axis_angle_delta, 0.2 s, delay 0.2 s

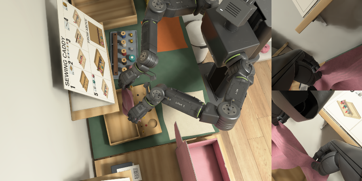R 625 94 231, 22 4 -97, 96 17 23, 0, tips 14 37 102, 18 50 105, 3 50 105, -11 46 103, -23 47 92. L 632 247 220, 22 6 -97, -94 -27 -23, 0, tips 14 -38 102, 17 -50 104, 4 -50 104, -10 -47 102, -24 -49 91. Base. Camera 674 594 1458, -7 -35 -93, -95 30 -4

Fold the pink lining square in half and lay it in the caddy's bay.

right position: -0.2 -0.5 0.1; gripper: 0.0; thumb: 0.0 0.5 -0.2; index: 0.0 -0.4 -0.1; middle: 0.0 -0.2 -0.1; ring: 0.0 0.0 0.0; little: 0.0 0.1 0.0
left position: -0.2 -0.5 0.1; rotation: -0.88 -0.27 -0.40 1.3; gripper: 0.1; thumb: 0.0 -0.2 -0.1; index: 0.0 0.2 -0.1; middle: 0.0 0.0 0.0; ring: 0.0 0.0 0.0; little: 0.0 0.0 0.0
base: 0.0 0.0 0.0
